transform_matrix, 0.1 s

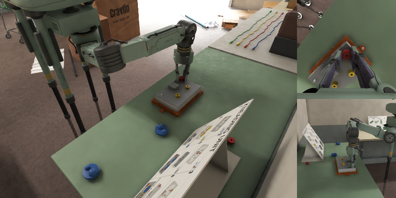R 637 251 66, 0 0 -100, 69 72 0, 25. Base. Camera 1060 -445 622, -52 54 -66, 74 67 -3
matrix: -0.724 0.689 0.002 0.637 0.689 0.724 0.003 0.251 0.001 0.004 -1.000 0.066; gripper: 0.025
base: 0.000 0.000 0.000

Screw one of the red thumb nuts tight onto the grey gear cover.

matrix: -0.730 0.684 0.002 0.637 0.684 0.730 0.003 0.251 0.001 0.003 -1.000 0.066; gripper: 0.041
